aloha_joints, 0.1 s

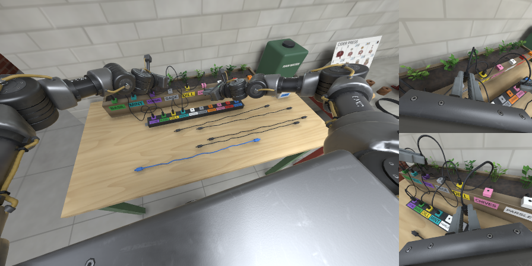R joints 79 51 -103 100 -8 -20 -94, 678 -240 148, 74 44 -51, 54 -84 5, 12. L joints 90 9 -107 70 -18 -19 -75, 767 -46 209, 70 -51 -50, -61 -79 -5, 12. Torso joints 747. Base. Camera 118 -22 630, 53 -17 -83, -31 -95 0
[1.565, 0.163, -1.871, 1.223, -0.316, -0.331, -1.304, 0.11, 1.373, 0.896, -1.793, 1.743, -0.148, -0.343, -1.648, 0.11, 0.747, 0.000, 0.000, 0.000]

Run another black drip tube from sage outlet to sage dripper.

[1.450, 0.134, -1.887, 1.094, -0.132, -0.322, -1.368, 0.00, 1.191, 0.856, -1.790, 1.710, 0.115, -0.388, -1.747, 0.00, 0.747, 0.000, 0.000, 0.000]
